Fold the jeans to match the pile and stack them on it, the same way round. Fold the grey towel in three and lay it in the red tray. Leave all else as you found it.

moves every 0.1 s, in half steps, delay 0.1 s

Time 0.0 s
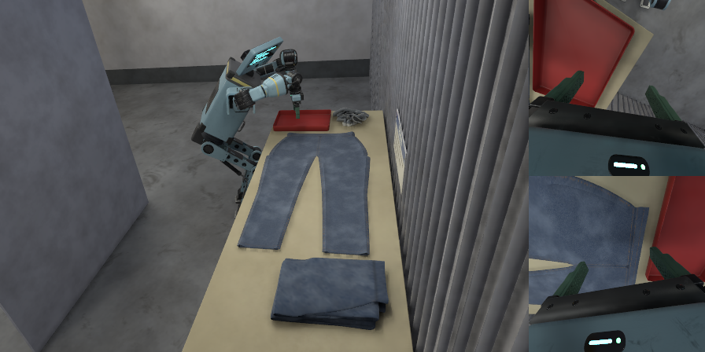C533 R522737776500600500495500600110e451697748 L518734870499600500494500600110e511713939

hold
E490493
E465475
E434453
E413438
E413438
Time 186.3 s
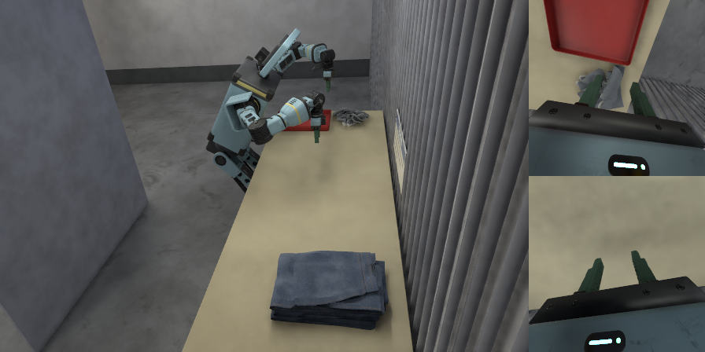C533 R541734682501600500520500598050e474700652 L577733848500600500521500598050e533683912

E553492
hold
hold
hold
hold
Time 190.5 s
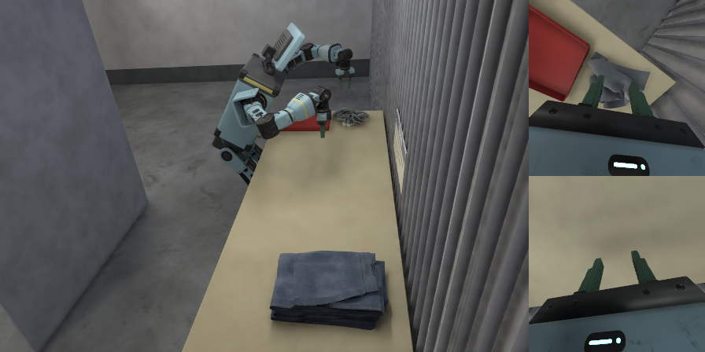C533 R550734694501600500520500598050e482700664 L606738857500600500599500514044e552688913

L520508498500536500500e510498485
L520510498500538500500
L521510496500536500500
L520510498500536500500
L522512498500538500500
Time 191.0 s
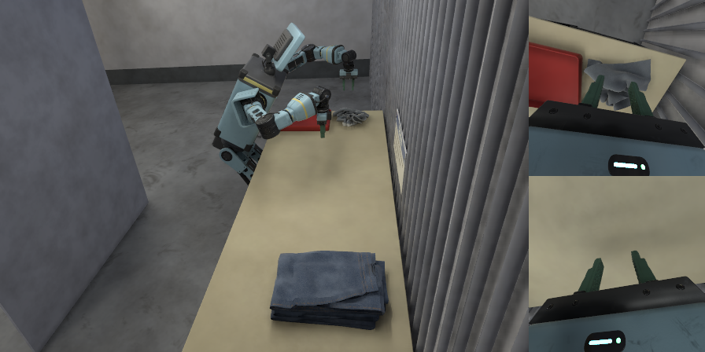C533 R550734694501600500520500598050e482700664 L612741856499600500598501479044e555689909

L520514498500536498500
L520516498500536498500
L520516498500536500500
L520518498500536500500
L520520498500536500500e507506487
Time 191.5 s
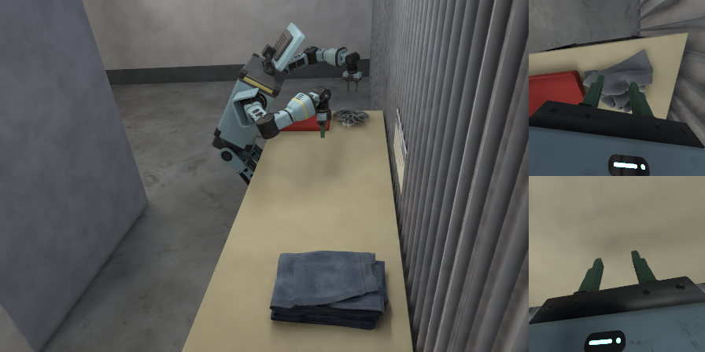C533 R550734694501600500520500598050e482700664 L617745856500600500584500446044e558692906

L520522498500538500500
L521522496500538500500
L520522498500536500500
L520522498500536500500
L520524498500536500500
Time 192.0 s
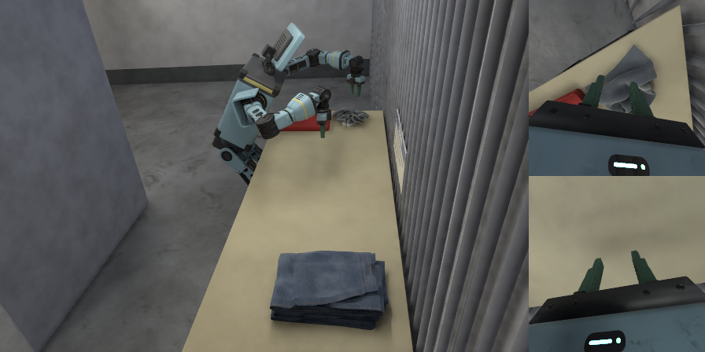C533 R550734694501600500520500598050e482700664 L623751855499600500560500420044e561695901

L520524498500538500500
L520526498500538500500
L520526498500536498500e510508481
L520526500500536498500
L520524500500536500500
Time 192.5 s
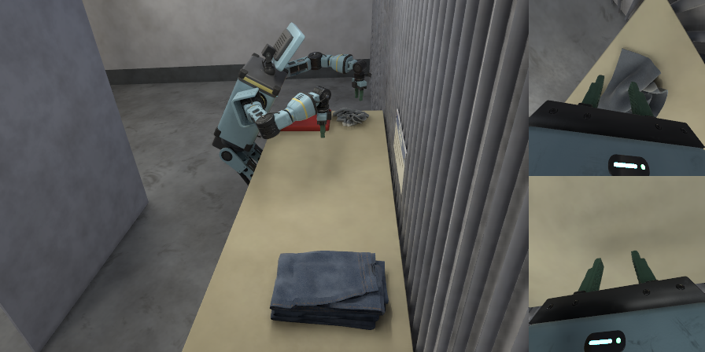C533 R550734694501600500520500598050e482700664 L629758854500600500525500403044e564700895

L516524500500528500500
L512516499500520500500
L506506499500512500500
hold
L500500500
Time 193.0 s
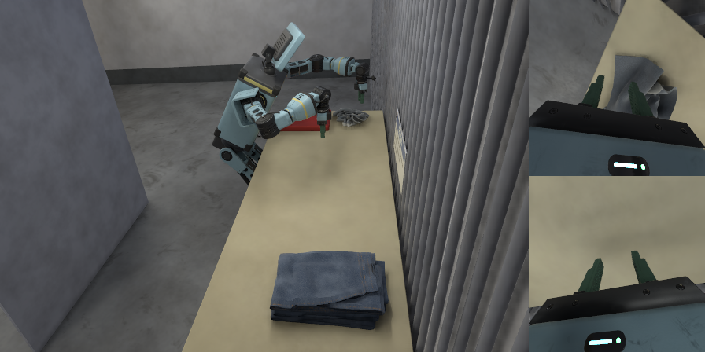C533 R550734694501600500520500598050e482700664 L632762854499600500508500400044e565702892

hold
L500502500500498500500
L502512500500496500500
L504524498498492500500
L508538497498488500500
L511548495498486498500
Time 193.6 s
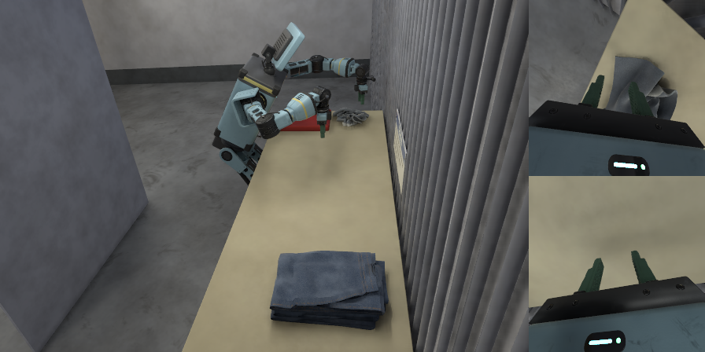C533 R550734694501600500520500598050e482700664 L632764854500600499512499401044e565704892

L509554495498486498500
L509552495498486500500
L508542497498488500500
L506530497498492498500
L502516498500496498500e502502496
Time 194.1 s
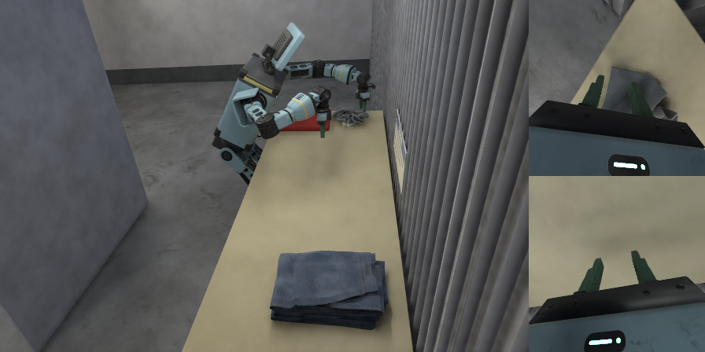C533 R550734694501600500520500598050e482700664 L635778853500600498524498403044e566711888

L502504500500498500500e503492494
Le500496498
hold
hold
hold
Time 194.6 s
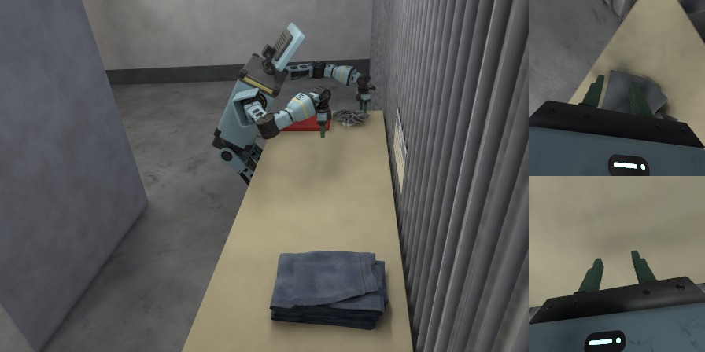C533 R550734694501600500520500598050e482700664 L636780853501600497526497404044e567712888

L500502500
L500506500
L500506498
L500506498
L500506500
L500506500
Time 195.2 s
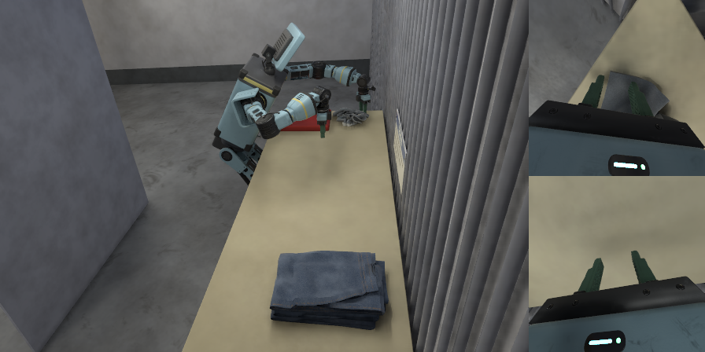C533 R550734694501600500520500598050e482700664 L636781852501600497526497404044e567712887

L500506500
L500506500
L500506500
hold
hold
L500506500
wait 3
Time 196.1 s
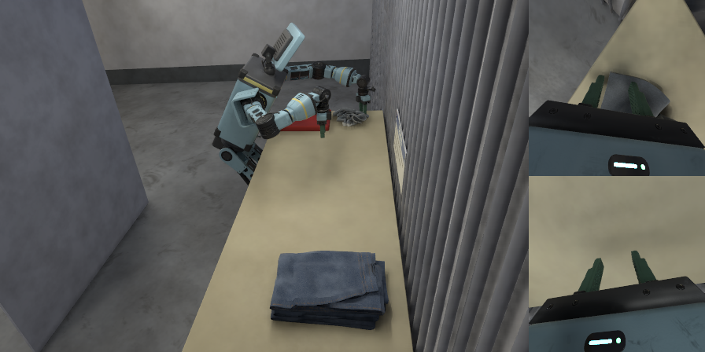C533 R550734694501600500520500598050e482700664 L636782852501600497526497404044e567713887

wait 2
L500508502
hold
L500506500502502500496
L500506498
L500506496502500500491
L500506496
L500508496500500502496
L501508494
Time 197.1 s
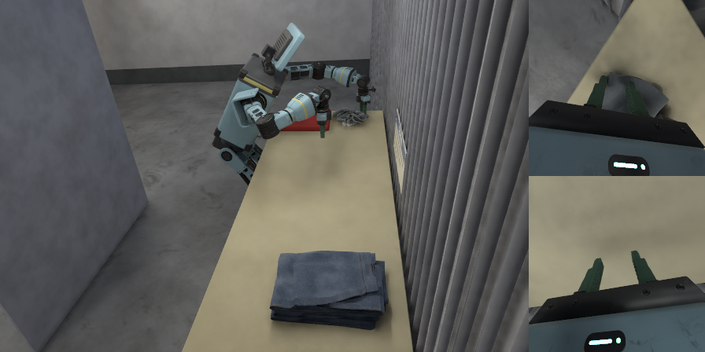C533 R550734694501600500520500598050e482700664 L636782852501600497526497403035e567713887

L501506494500500500496
L501506494
L500506496500500500496
L501508494
L501508494498500500496
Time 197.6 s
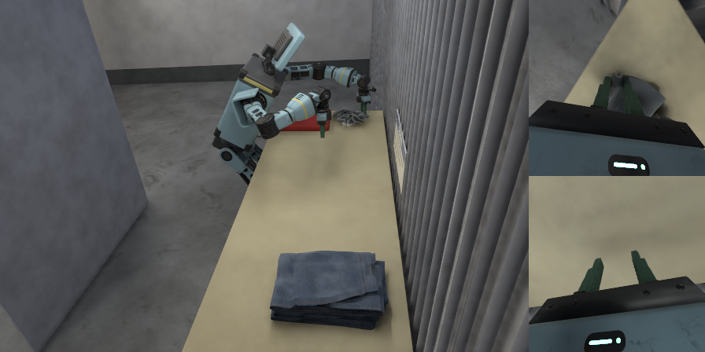C533 R550734694501600500520500598050e482700664 L636782850501600496526496403022e567713886

L501506494
L500506496500500500496
L501508494498500500500
L501508494498500502493
L501506492500500502493
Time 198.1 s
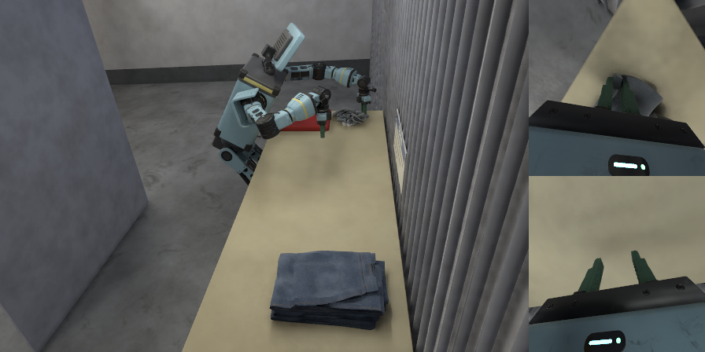C533 R550734694501600500520500598050e482700664 L637782849502600494526494404014e567714886

L501506492
hold
hold
L498508498
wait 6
L498488498500498500500
